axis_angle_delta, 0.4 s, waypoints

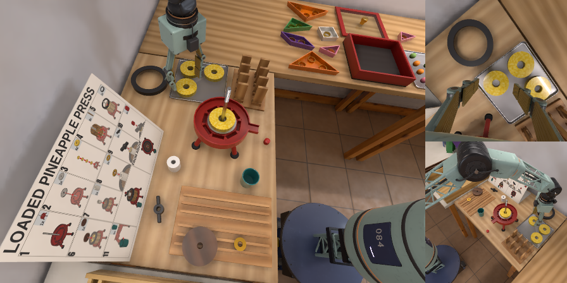R 872 -492 67, 0 0 -100, -71 -71 0, 104. Base. Camera 746 74 680, -2 -45 -89, -99 -12 8

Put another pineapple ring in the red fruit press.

position: 0.0 0.0 -3.0; rotation: -0.77 -0.64 0.06 0.1
base: 0.0 0.0 0.0
